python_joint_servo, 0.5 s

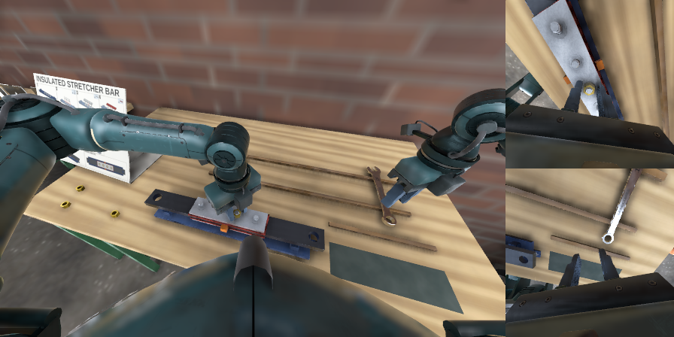R joints 83 82 -75 129 -86 97 -148, 330 -330 127, 0 0 -100, 26 -97 0, 34. L joints 91 24 -95 121 89 -86 134, 327 40 75, 0 1 -100, 60 -80 0, 28. Torso joints 376. Base. Head 0 46. Camera 110 0 455, 70 0 -72, 0 -100 0
right.servo_j([1.447, 1.434, -1.311, 2.249, -1.498, 1.686, -2.584])
right.gripper.move(0.034)
left.servo_j([1.592, 0.425, -1.651, 2.109, 1.547, -1.507, 2.334])
left.gripper.move(0.028)
torso.move(0.376)
base.move(0.000, 0.000, 0.000)
head.move(0.002, 0.801)

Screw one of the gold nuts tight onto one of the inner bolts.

left.servo_j([1.591, 0.424, -1.650, 2.109, 1.547, -1.507, 2.337])
left.gripper.move(0.000)
